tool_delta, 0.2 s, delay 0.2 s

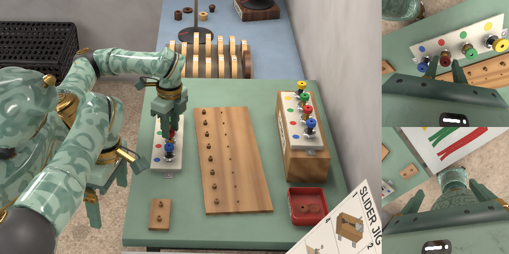R -157 783 780, 0 100 0, -32 0 -95, 110. L -51 940 1212, 0 100 -1, 54 1 84, 33. Base. Camera 1014, 0 61 79, 100 -1 0

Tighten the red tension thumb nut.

R500500500 L500500501499500395500 B500500500
